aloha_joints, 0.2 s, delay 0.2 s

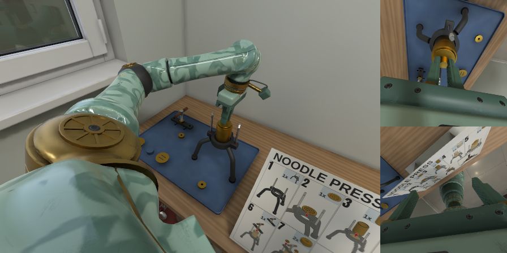R joints 121 8 -100 79 -98 109 -146, 457 2 1227, 0 0 -100, 0 -100 0, 110. L joints 69 69 -57 101 128 -133 10, 429 428 1086, -4 9 -99, -93 -38 1, 15. Torso joints 409. Base. Camera 86 74 1456, 38 66 -65, 87 -50 0
[1.197, 1.196, -0.996, 1.769, 2.242, -2.329, 0.176, 0.14, 2.108, 0.141, -1.749, 1.384, -1.705, 1.895, -2.552, 1.00, 0.409, 0.000, 0.000, 0.000]

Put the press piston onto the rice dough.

[1.128, 1.194, -0.979, 1.772, 2.157, -2.252, 0.125, 0.00, 2.108, 0.142, -1.749, 1.386, -1.705, 1.894, -2.551, 1.00, 0.409, 0.000, 0.000, 0.000]
